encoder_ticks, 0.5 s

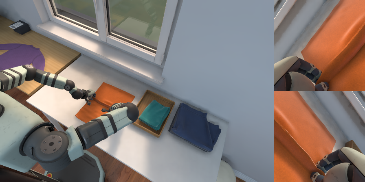R joints 82 25 41 88 16 37 -38, 515 -163 14, 0 0 -100, 100 4 0, 0, tips 15 39 100, 18 51 105, 4 51 105, -11 46 103. L joints 57 26 82 86 30 55 -56, 500 85 14, 0 1 -100, -100 -4 0, 1, tips 14 -37 101, 17 -51 105, 3 -51 105, -10 -46 102. Torso joints 843. Base. Camera 57 -481 1028, 55 25 -80, 50 -86 7
2979,2335,2520,3046,2234,2471,1621,0,15,39,100,18,51,105,4,51,105,-11,46,103,2699,2345,2984,3024,2389,2678,1410,1,14,-37,101,17,-51,105,3,-51,105,-10,-46,102,843,0,0,2048

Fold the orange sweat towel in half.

3019,2356,2528,3101,2273,2479,1636,0,18,67,81,16,25,92,4,39,99,-10,46,102,2693,2363,3040,3067,2461,2704,1426,0,19,-68,80,16,-25,92,4,-38,99,-10,-45,102,842,0,0,2048
